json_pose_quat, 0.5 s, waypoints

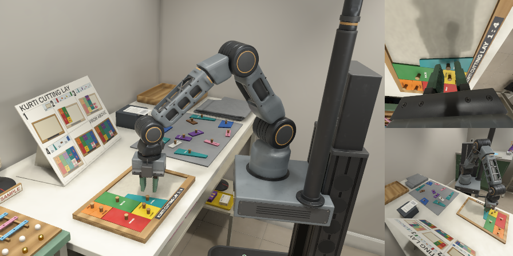R 451 244 64, 0 0 -100, -100 -5 0, 25. Base. Camera 255 1140 651, 7 -92 -39, -99 -10 5
{"arm": {"position": [0.451, 0.244, 0.064], "rotation": [0.002, 0.725, -0.689, 0.001], "gripper": 0.025}, "base": [0.000, 0.000, 0.000]}

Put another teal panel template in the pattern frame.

{"arm": {"position": [0.405, 0.072, 0.075], "rotation": [0.003, 0.738, -0.675, -0.002]}}
